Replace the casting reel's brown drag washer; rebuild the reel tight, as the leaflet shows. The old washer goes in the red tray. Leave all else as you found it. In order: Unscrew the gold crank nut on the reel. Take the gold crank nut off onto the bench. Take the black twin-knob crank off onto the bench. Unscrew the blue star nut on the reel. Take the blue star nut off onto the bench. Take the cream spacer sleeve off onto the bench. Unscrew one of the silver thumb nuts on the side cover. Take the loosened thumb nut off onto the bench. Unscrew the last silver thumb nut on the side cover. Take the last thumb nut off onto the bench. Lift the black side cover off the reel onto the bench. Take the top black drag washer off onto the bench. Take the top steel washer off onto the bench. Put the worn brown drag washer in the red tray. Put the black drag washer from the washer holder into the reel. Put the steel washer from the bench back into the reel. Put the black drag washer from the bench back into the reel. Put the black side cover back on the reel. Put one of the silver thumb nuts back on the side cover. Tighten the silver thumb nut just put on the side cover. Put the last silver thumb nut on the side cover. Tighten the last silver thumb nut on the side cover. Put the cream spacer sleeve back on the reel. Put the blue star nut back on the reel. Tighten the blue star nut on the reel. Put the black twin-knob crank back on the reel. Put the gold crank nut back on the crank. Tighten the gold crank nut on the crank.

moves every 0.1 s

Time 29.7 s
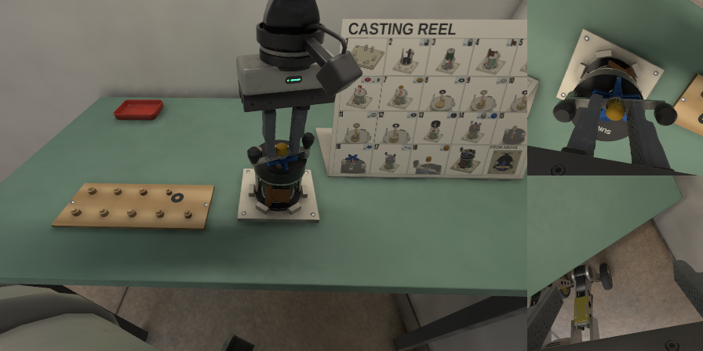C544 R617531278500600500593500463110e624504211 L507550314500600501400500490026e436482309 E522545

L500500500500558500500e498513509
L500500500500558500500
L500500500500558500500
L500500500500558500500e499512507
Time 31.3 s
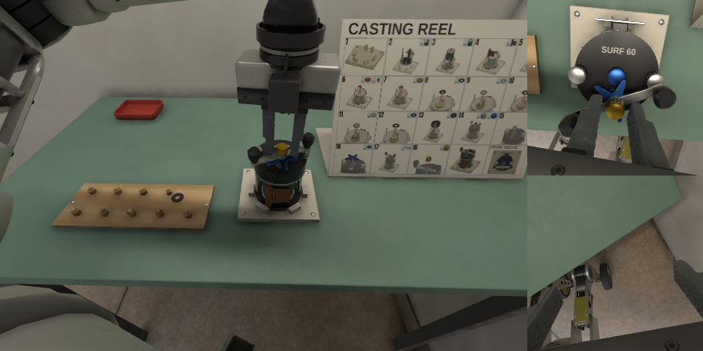C544 R617531278500600500593500463110e624504212 L507550314500600500596500473026e436503320 E522545

L500501501500558500500e502508503
L500500500500558500500
L500500499500559500500
L500501500500559500500e502508502
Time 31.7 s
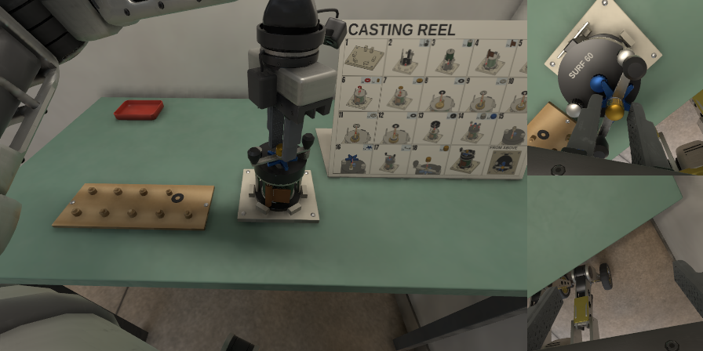C544 R617531278500600500593500463110e624504211 L507550314500600500540500408026e437508321 E522545

L500500500500545500500
L500499500501521500500
hold
hold
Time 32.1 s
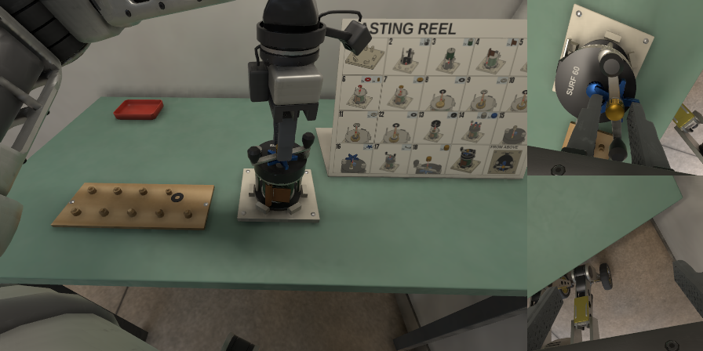C544 R617531278500600500593500463110e624504212 L507549314500600500511500401026e437509321 E522545

L500500500500500500474
hold
hold
hold
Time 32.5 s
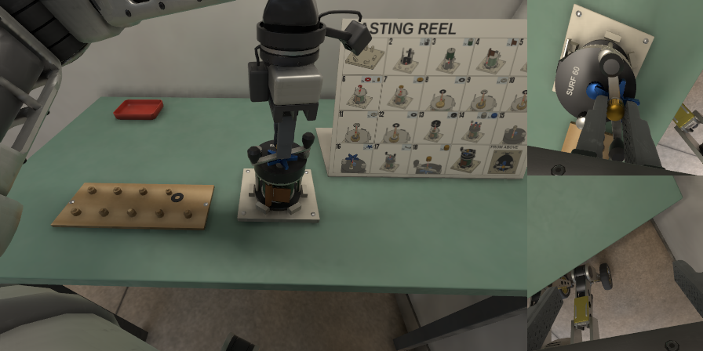C544 R617531278500600500593500463110e624504212 L507549314500600500511500401017e437509321 E522545

L500500500500496500500
L500500500500476500500
L500500500500454500500
L500500500499444500500e497490497
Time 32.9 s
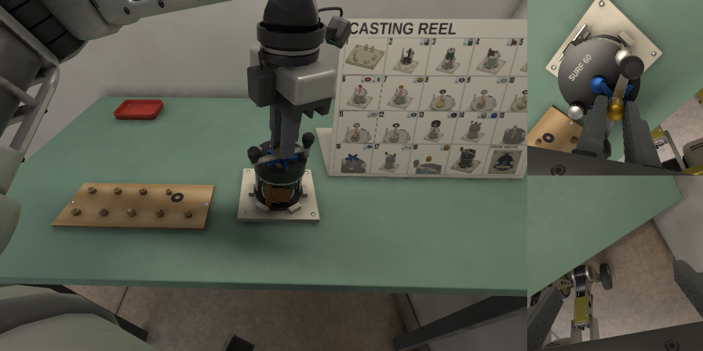C544 R617531278500600500593500463110e624504212 L507549314500600500554500416017e437508321 E522545

L499500500499442500500
L499500500500442500500
L499500500500442500500e498489496
L499500500500442500500
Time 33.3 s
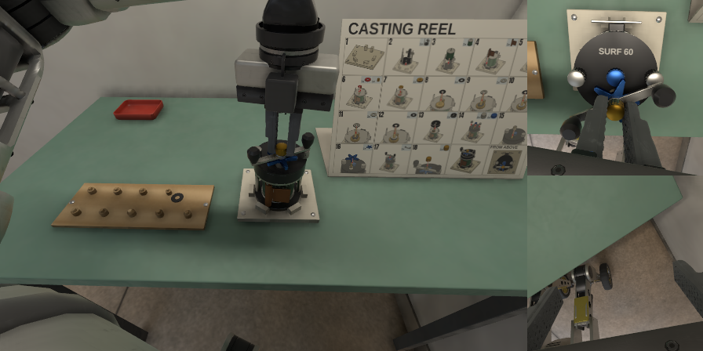C544 R616531278500600500593500463110e624504212 L507550314500600500599500488017e436503320 E522545

L499500500500441500500
L499500500500442500500e498490496
L499500500500442500500
L499500500500442500500
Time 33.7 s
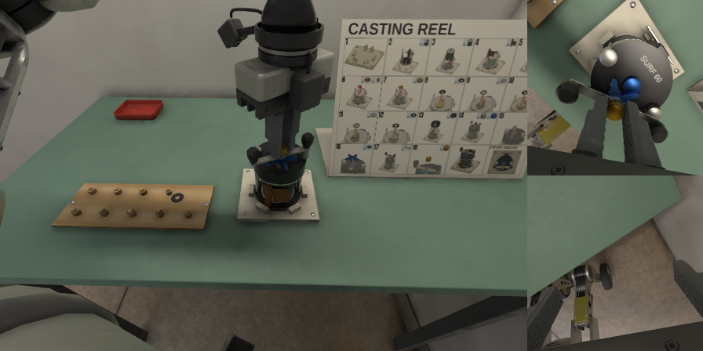C544 R617531278500600500593500463110e624504212 L507550314500600500572500569017e435499318 E522545

L500500500500442500500e499488495
L500500500500442500500
L500500499500442500500e500488494
L500500499500442500500
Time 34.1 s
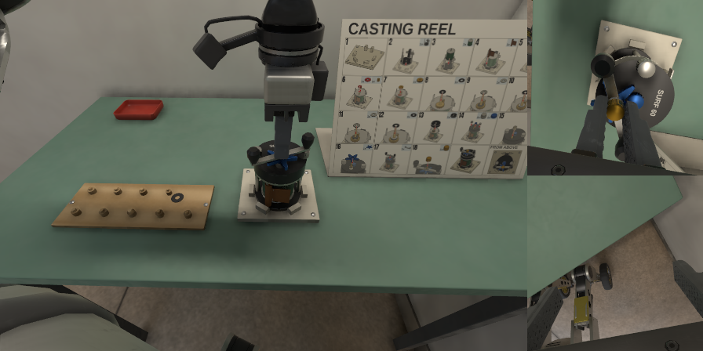C544 R617531278500600500593500463110e624504211 L507549314500600500493500600017e435494316 E522545

L500500499500442500500e500487493
L500500500500442500500
L500500500500442500500e501487493
L500500500500442500500
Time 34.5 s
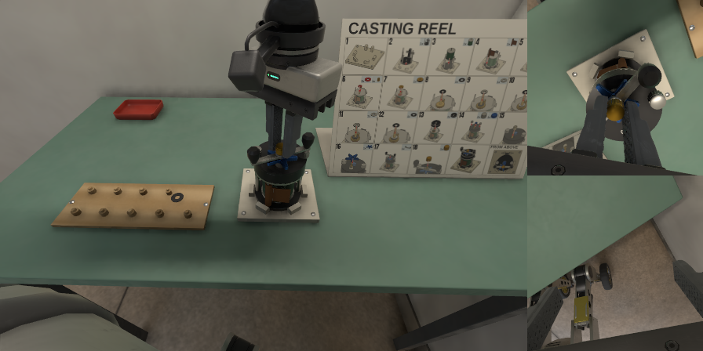C544 R617531278500600500593500463110e624504212 L507549314500600500419500558017e435489313 E522545

L500500499500442500500e502486492
L500500499500442500500
L500500500500442500500e503485490
L500500500500442500500
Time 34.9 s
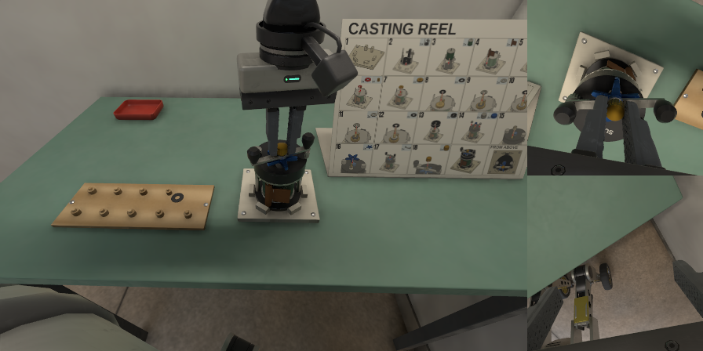C544 R617531278500600500593500463110e624504212 L507549314500600500403500475017e436483309 E522545

L501500500500442500500e505484489
L500500500500442500500
L500500500500446500510e505485488
L500500500500466500500
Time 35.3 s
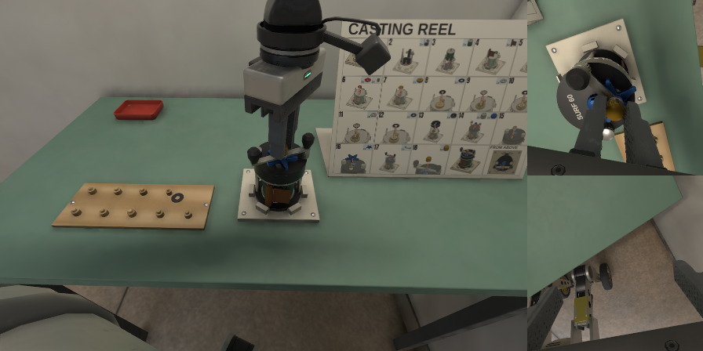C544 R617531278500600500593500463110e624504212 L507550314500600500452500413027e438476304 E522545

L500500500500488500500
hold
L500500500500504500500
L500500500500525500500
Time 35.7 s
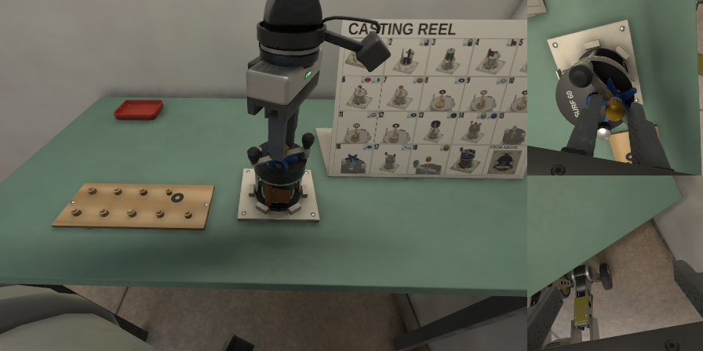C544 R617531278500600500593500463110e624504212 L507549314500600500449500414027e438476304 E522545

L500500500500547500500e496512510
L500500501500556500500
L500500500500558500500
L500500500500558500500e496515510
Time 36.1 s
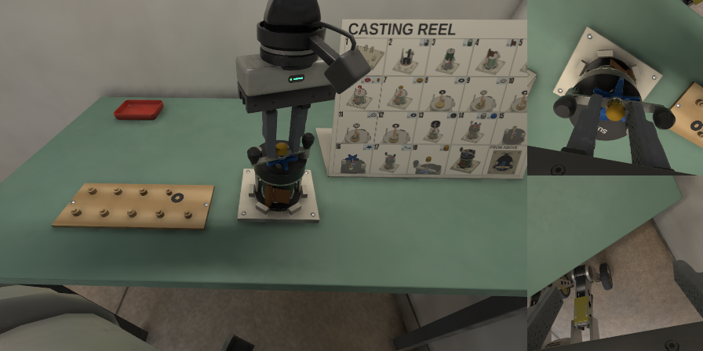C544 R617531278500600500593500463110e624504212 L507549314500600500402500480027e436482309 E522545

L500500500500558500500
L500500500500558500500e498513508
L500500500500558500500
L500500500500558500500e499512508
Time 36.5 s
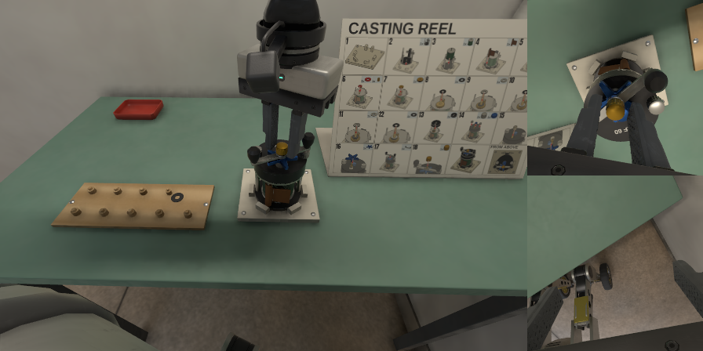C544 R617531278500600500593500463110e624504212 L507549314500600500422500563027e435488312 E522545

L500501500500558500500
L500501500500558500500
L500500500500558500500e500511505
L500500500500558500500
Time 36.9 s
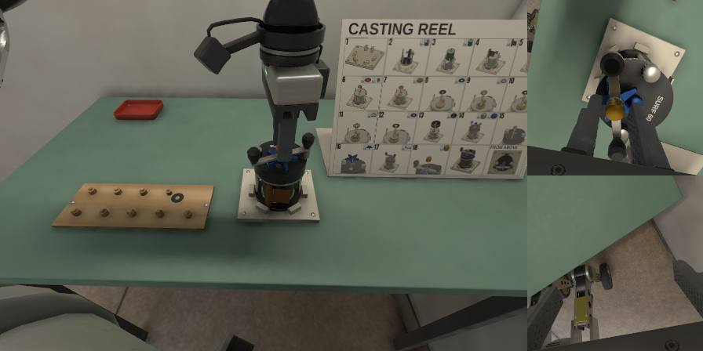C544 R617531278500600500593500463110e624504211 L507549314500600500499500600027e435494316 E522545

L500500500500558500500
L500500500500558500500e501510505
L500500500500558500500
L500500500500558500500e501509504
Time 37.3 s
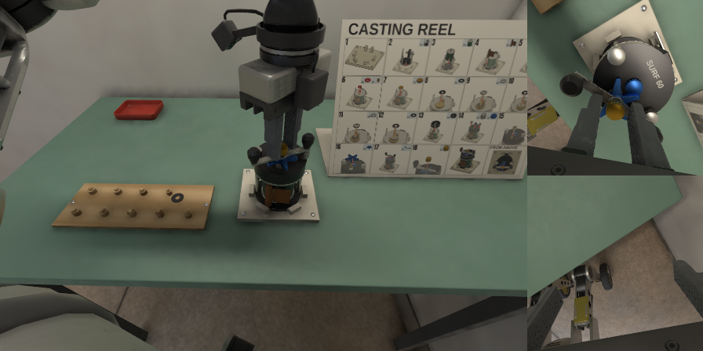C544 R616531278500600500593500463110e624504212 L507550314500600500576500565027e435499318 E522545

L500500500500558500500
L500500500501558500500
L500500500500558500500e501509503
L500500500500558500500
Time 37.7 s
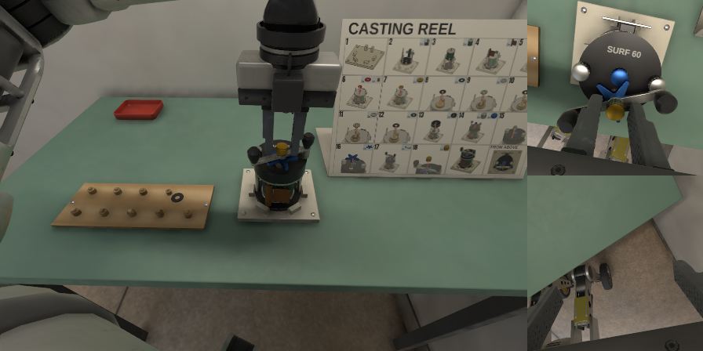C544 R617531278500600500593500463110e624504212 L507549314500600500599500483027e436503320 E522545

L501500500500559500500e501508503
L500500500500559500500
L500500500500558500500
L500501500500558500500e501509503
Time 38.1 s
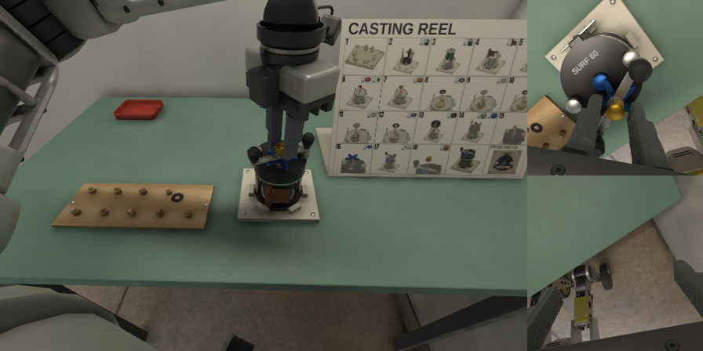C544 R616531278500600500593500463110e624504212 L507549314500600500549500413027e437508321 E522545

L500500500500554500500
L500500500500534500500
L500501500500512500500
L500500500
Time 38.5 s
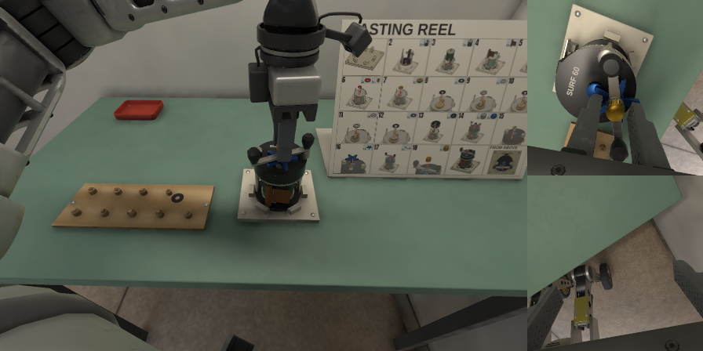C544 R617531278500600500593500463110e624504211 L507550314500600500510500400027e437510322 E522545

hold
L500500500500500500473
hold
hold
hold
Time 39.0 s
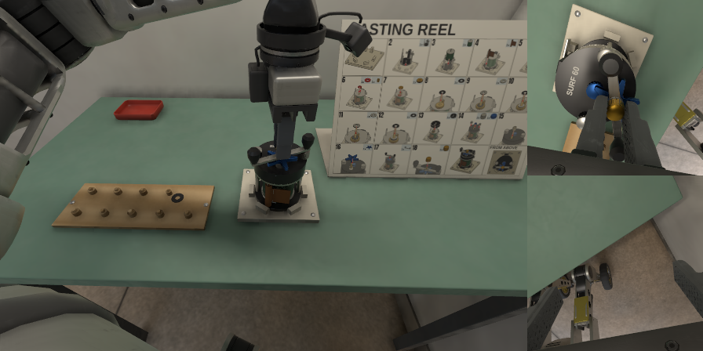C544 R617531278500600500593500463110e624504212 L507550314500600500510500400017e437510322 E522545

L500500500500496500500
L500500500500477500500e499494498
L500500500500457500500
L500500500500448500500
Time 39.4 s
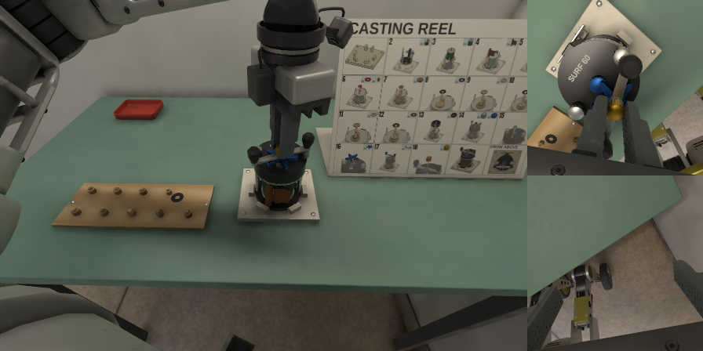C544 R617531278500600500593500463110e624504212 L507549314500600500551500414017e437508321 E522545

L500500500500446500500e497490497
L500500500500446500500
L500500500500446500500
L499500500500446500500e497492497
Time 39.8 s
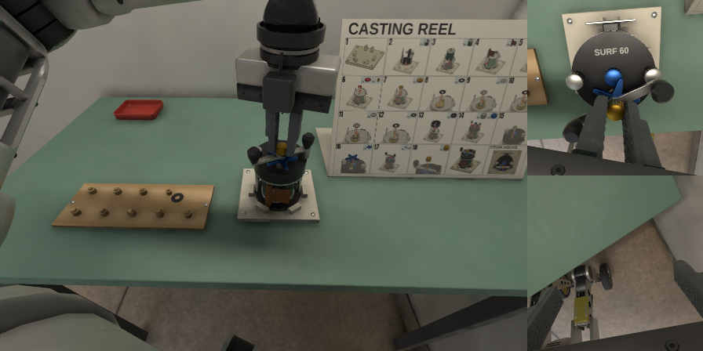C544 R616531278500600500593500463110e624504212 L507549314500600500598500478017e436505320 E522545

L499500500500446500500
L499500500500446500500e497490496
L499500500500446500500
L499500500500446500500
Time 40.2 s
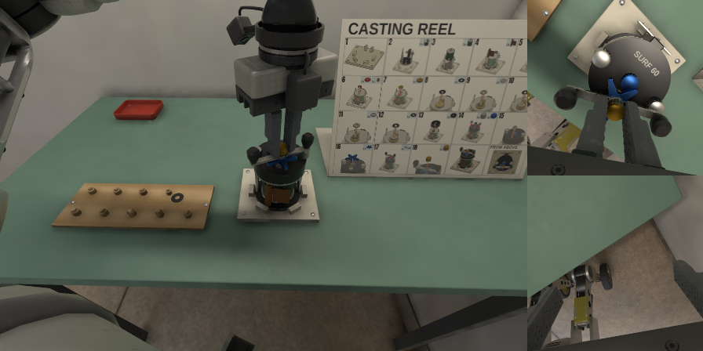C544 R616531278500600500593500463110e624504212 L507549314500600500583500556017e435500318 E522545

L499500500500446500500e499489495
L499500500500446500500
L499500500500446500500
L500500500500446500500e500488495
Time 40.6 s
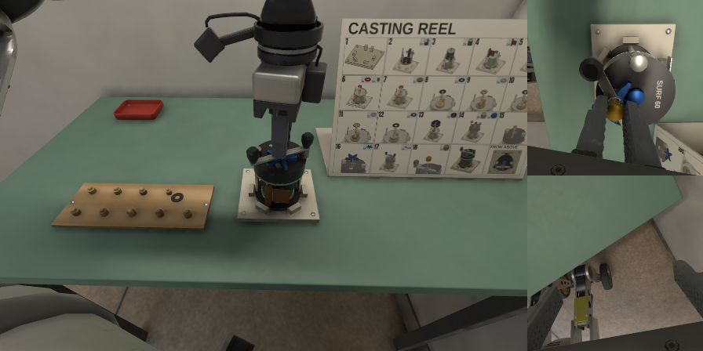C544 R617531278500600500593500463110e624504212 L507549314501600500516500599017e434496317 E522545

L500500499500446500500
L500500499500446500500
L500500499500446500500e501488493
L500500499499446500500
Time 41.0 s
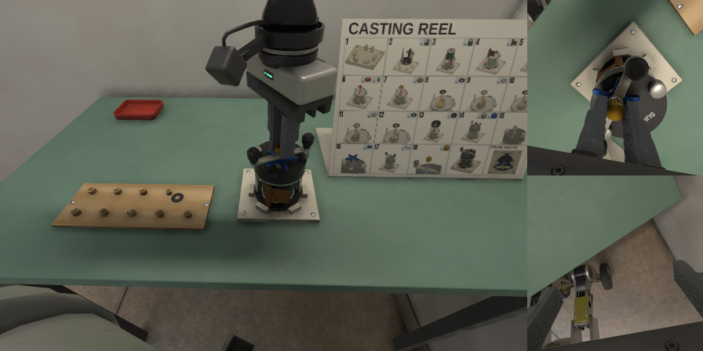C544 R617531278500600500593500463110e624504211 L507549313501600501439500579017e435491314 E522545

L500500499499446500500e501487493
L500500500499446500500
L500500499500446500500
L500500499500446500500e503486491
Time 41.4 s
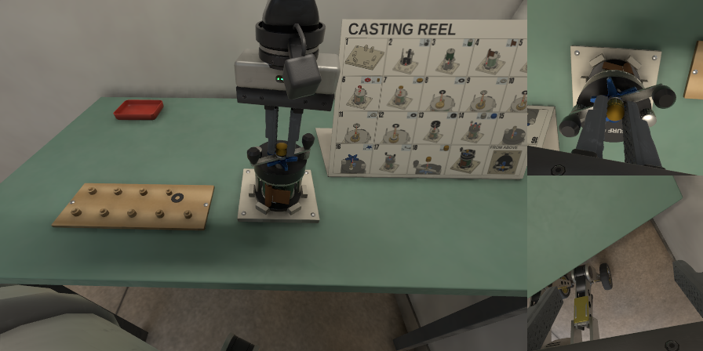C544 R617531278500600500593500463110e624504211 L507549313500600501400500509017e435486311 E522545

L500500500500446500500
L500500500499446500500e504486490
L500500500500446500500
L500500500500446500500
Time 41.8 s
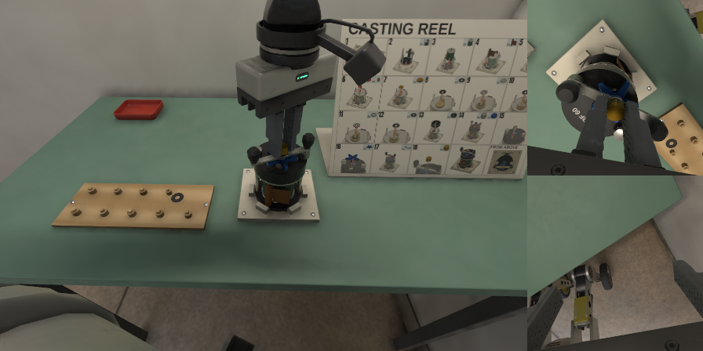C544 R617531278500600500593500463110e624504212 L507549313500600500425500433017e437479307 E522545

L500500500500450500510e505486489
L500500500500469500500
L501500500500493500500
L500500500500521500500
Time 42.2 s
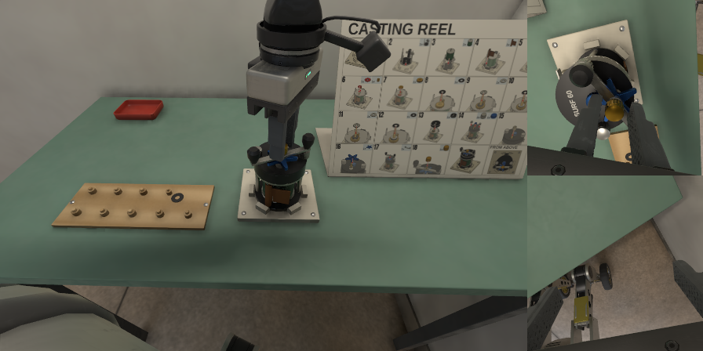C544 R617531278500600500593500463110e624504212 L507549313500600500450500414027e438476304 E522545

L500500500500543500500
L500500500500553500500e496513510
L500500501500554500500
L500500500500554500500
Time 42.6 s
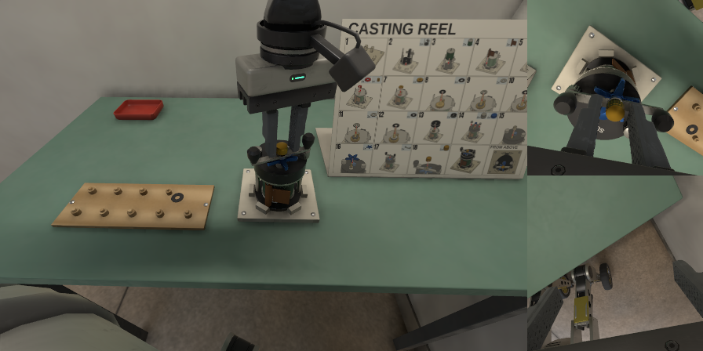C544 R617531278500600500593500463110e624504212 L507549314500600500403500474027e436482308 E522545

L500500500500554500500e497513509
L500500500500554500500
L500500500500554500500
L500500500500554500500e499512507
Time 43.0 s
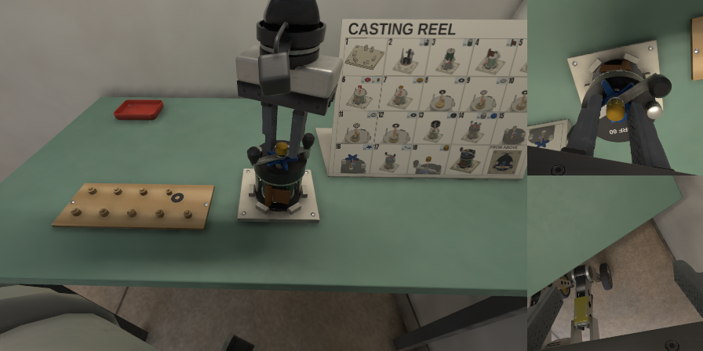C544 R617531278500600500593500463110e624504212 L507549313500600500415500553027e435488312 E522545

L500500500500554500500
L500500500500554500500e499510506
L500500500500554500500
L500500500501554500500
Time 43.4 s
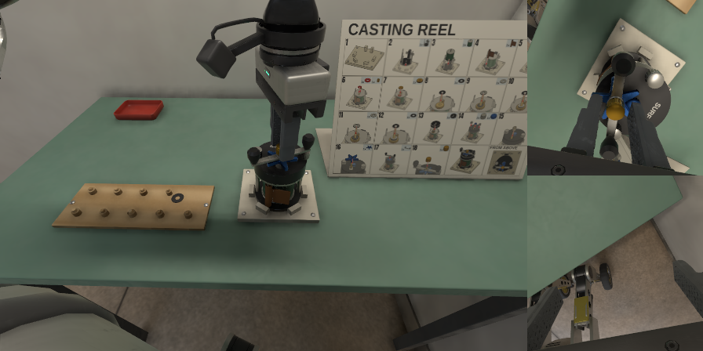C544 R617531278500600500593500463110e624504211 L507549313500600500481500598027e435493315 E522545

L500501500500554500500e500511505
L500500500500554500500
L500500500500554500500e501509504
L500500500500554500500
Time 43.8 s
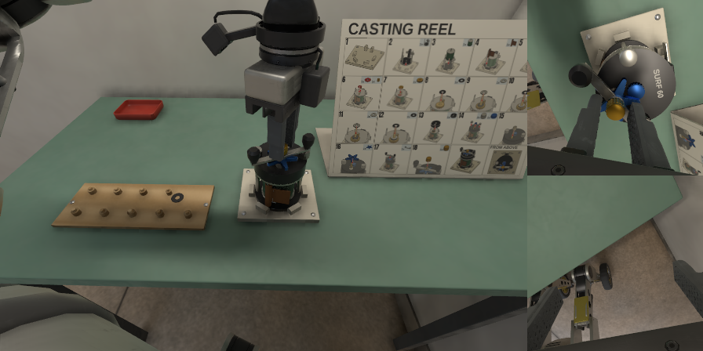C544 R617531278500600500593500463110e624504212 L507549313500600500558500581027e435498317 E522545

L500500500500554500500
L500500500500554500500e501509504
L500500500501554500500
L500500500500554500500
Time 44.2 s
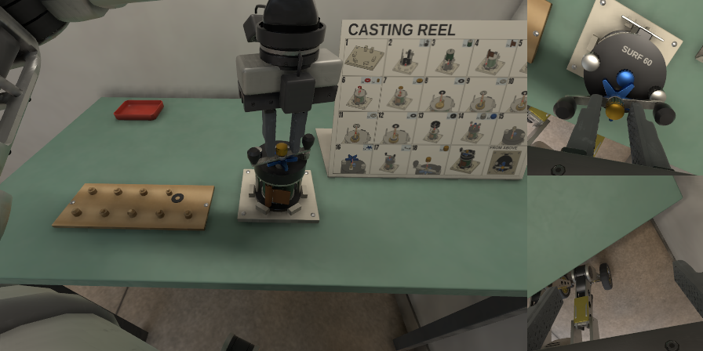C544 R616531278500600500593500463110e624504212 L507549313500600500599500513027e436502319 E522545

L500500500500550500500e501507502
L501500500500531500500
L500500500500511500500
L500500500500502500500
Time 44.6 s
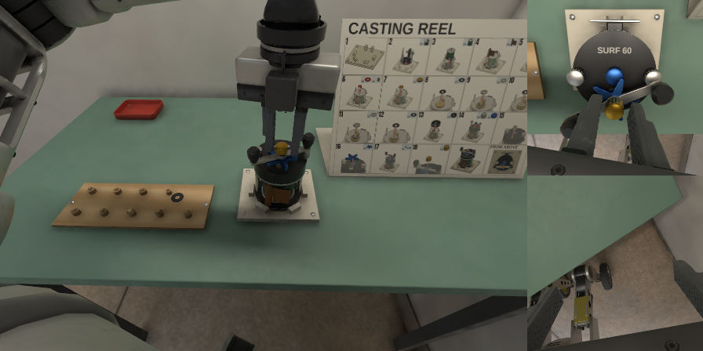C544 R617531278500600500593500463110e624504212 L507549314500600500597500475027e436504320 E522545

hold
hold
hold
L500500500500500500473
hold
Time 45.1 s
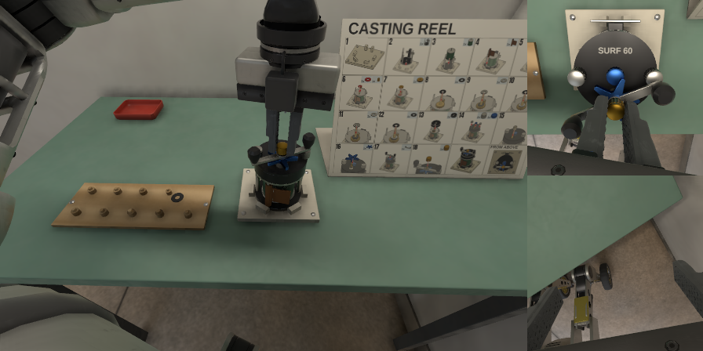C544 R617531278500600500593500463110e624504212 L507549313500600500597500475016e436504320 E522545

hold
hold
L500500500500488500500
L500500500500466500500
L500500500500451500500e498491497
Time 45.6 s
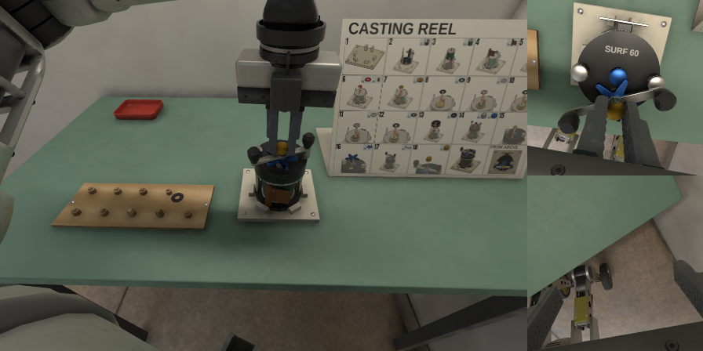C544 R617531278500600500593500463110e624504212 L507549313500600500599500489016e436503320 E522545

L500500500500447500500
L500500500500447500500
L500500500500447500500e499489495
L500500500500446500500
